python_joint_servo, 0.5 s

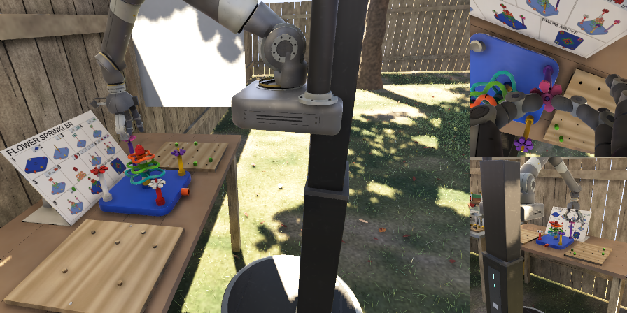R joints -21 50 -27 93 16 52 31, 651 10 176, -1 0 -100, 43 -90 -1, 12, tips 0 -21 158, 30 95 176, 0 14 160, -30 95 176. Torso joints 919. Base. Camera -104 833 559, 32 -84 -43, -94 -33 -5
arm.servo_j([-0.358, 0.876, -0.475, 1.622, 0.282, 0.914, 0.537])
arm.gripper.move(0.012)
arm.move_thumb(0.000, -0.021, 0.158)
arm.move_index(0.030, 0.095, 0.176)
arm.move_middle(0.000, 0.014, 0.160)
arm.move_ring(-0.030, 0.095, 0.176)
torso.move(0.919)
base.move(0.000, 0.000, 0.000)

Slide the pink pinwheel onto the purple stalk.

arm.servo_j([-0.351, 0.896, -0.465, 1.618, 0.299, 0.891, 0.538])
arm.gripper.move(0.000)
arm.move_thumb(0.000, -0.015, 0.156)
arm.move_middle(0.000, 0.006, 0.156)
